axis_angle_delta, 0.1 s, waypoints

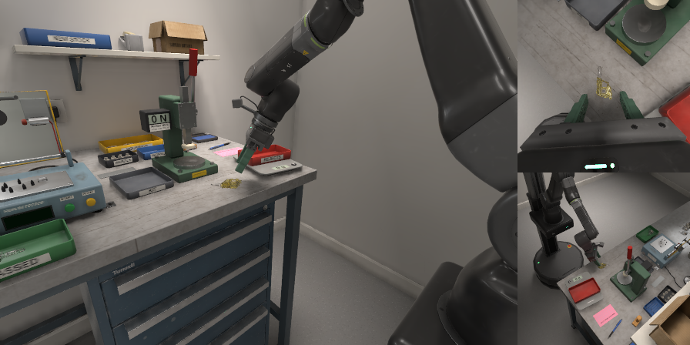R 661 -11 70, 31 36 -88, 76 -64 0, 58. Camera 105 428 324, 69 -63 -37, -67 -74 2

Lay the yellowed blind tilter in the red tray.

position: 0.0 0.0 -0.1; rotation: 0.25 0.08 0.96 0.2
